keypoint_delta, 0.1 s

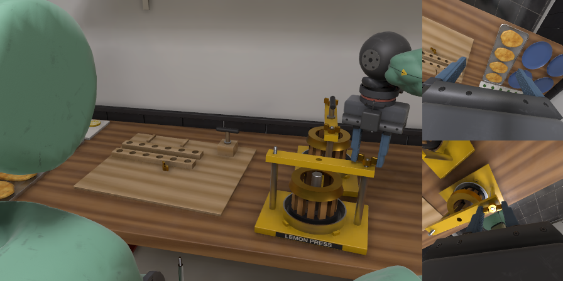R 310 396 730, 0 100 0, 84 0 -54, 39. L -492 266 936, 0 100 0, -99 0 15, 110. Camera 582, -1 43 90, 100 2 0

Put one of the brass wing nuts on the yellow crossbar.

R500502500496499514503499486 L500500500
